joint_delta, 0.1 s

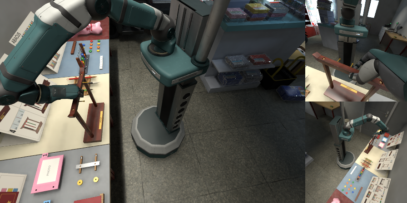R joints -14 54 68 105 -134, 509 75 1082, -19 -49 -85, -93 36 0, 4, tips 17 32 124, 16 59 124, 6 44 66. Torso joints 756. Base. Camera 432 570 1576, -31 -51 -80, -88 47 4

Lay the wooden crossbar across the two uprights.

R500500500500500515t496487500i499507499m500500500 B500500500
